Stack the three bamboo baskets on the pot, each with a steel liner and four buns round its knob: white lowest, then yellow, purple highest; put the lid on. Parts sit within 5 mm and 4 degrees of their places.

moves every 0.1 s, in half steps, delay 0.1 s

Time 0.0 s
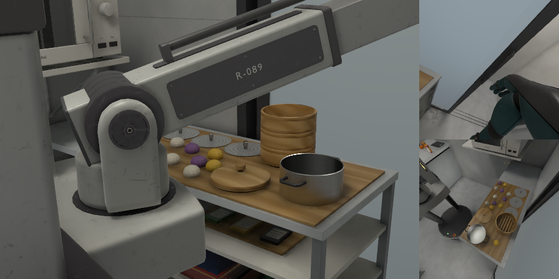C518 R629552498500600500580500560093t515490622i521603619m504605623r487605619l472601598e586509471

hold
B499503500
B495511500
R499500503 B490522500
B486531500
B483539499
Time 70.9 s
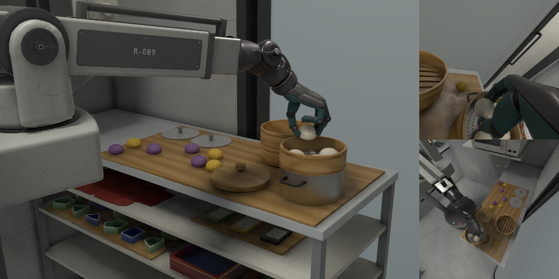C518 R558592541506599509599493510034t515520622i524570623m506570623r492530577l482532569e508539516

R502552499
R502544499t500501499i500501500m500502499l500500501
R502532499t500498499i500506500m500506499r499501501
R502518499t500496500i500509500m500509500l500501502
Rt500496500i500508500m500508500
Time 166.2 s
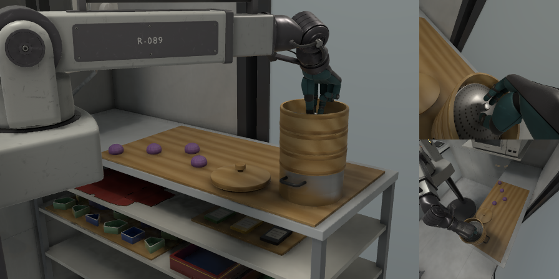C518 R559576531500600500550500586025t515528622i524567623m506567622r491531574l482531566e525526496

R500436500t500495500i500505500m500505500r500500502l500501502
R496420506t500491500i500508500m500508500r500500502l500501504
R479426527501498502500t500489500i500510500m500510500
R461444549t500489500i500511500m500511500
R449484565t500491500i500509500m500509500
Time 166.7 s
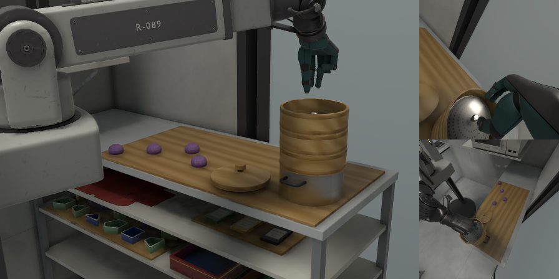C518 R555558535500600500550500587044t515518622i524577623m506577622r491531578l482533570e524512497

R444524570501498502500
R442544571
R440550571
R439548568503498501500
R436548562
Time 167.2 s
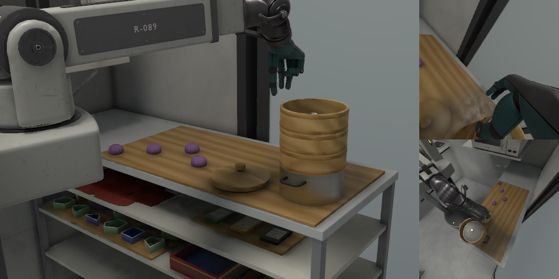C518 R539566554499600500549500587058t515511622i524584623m506584622r491531578l482533570e511516512

R433550560501498502500
R429550557
R427548551501498502500
R425546548
R422548545503498501500
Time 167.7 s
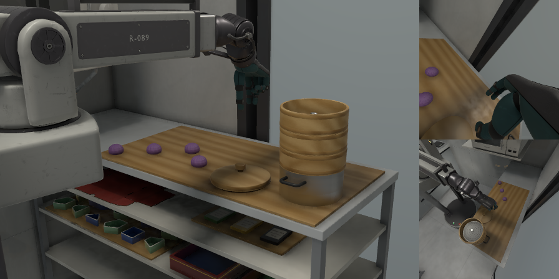C518 R520580570498600500547501588058t515511622i524584623m506584622r491531578l482533570e495527525

R418548542
R419546539501498502500
R421548539
R428558535501498502500
R438568528
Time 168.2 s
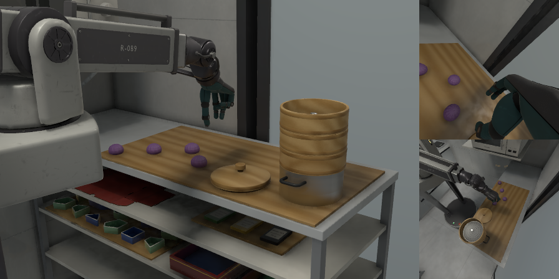C518 R497593581498600501546500589058t515511622i524584623m506584622r491531578l482533570e477538533

R456572520501498502500
R476570511
R491558504
R498540501
R503518501
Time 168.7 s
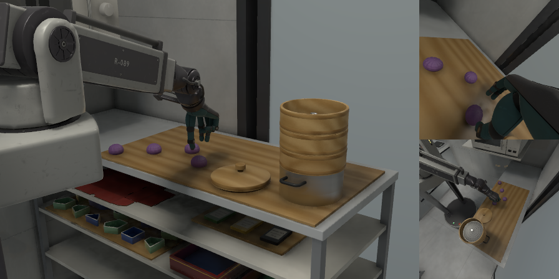C518 R488611585498600501545500589058t515511622i524584623m506584622r491531578l482533570e469553537

hold
R504500498
hold
R502502499
R502514499
R503530497
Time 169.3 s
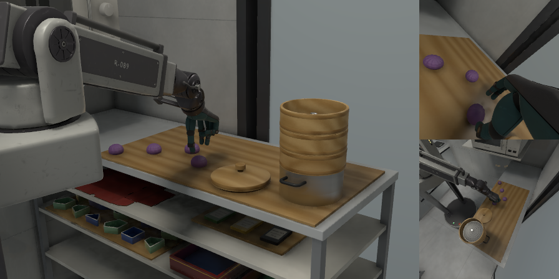C518 R488613585497600501545500589058t515511622i524584623m506584622r491531578l482533570e469555538

R503542497
R501548497t500502500i500497500m500499500
R502540499t500506500i500494500m500495500
R502528499t500505500
Ri500495500m500495500
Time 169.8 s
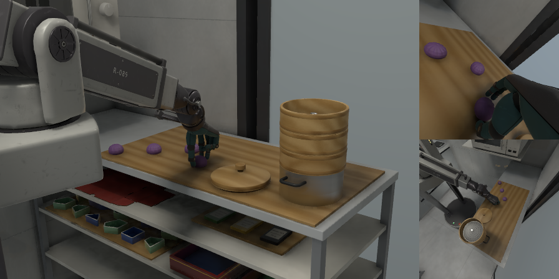C518 R488624585497600501545500589052t515514622i524580623m506581623r491531578l482533570e469564538

Ri500496500m500496500
R502500499t500501500m500496500
Rt500502500
Rt500503500
Rt500502499i500498500
Rm500499500r500499497l501499499
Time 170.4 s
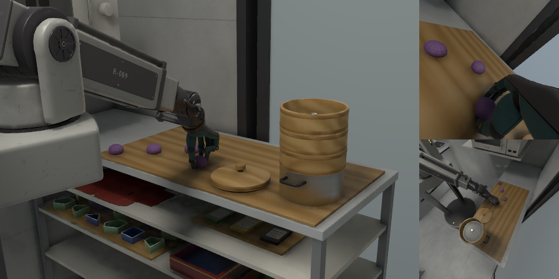C518 R488625585497600501545500589044t515517622i524576623m506576622r491531578l482533570e469565538

Rt500502499i500497500m500498500r500499496l501499498
R502490499l501499497
R502480499r500499496
R502468499t500503500i500498500m500499500
R502462499m500499500
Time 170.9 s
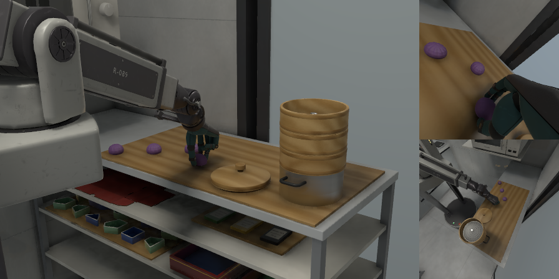C518 R488623585497600501545500589041t515518621i524574623m506574623r492530575l482531567e469563538

R502466499
R504472500i500498500m500498500
R504484500r500500499
R502496499t500501500m500499500l500500501
Rm500499500r500500501l500501502
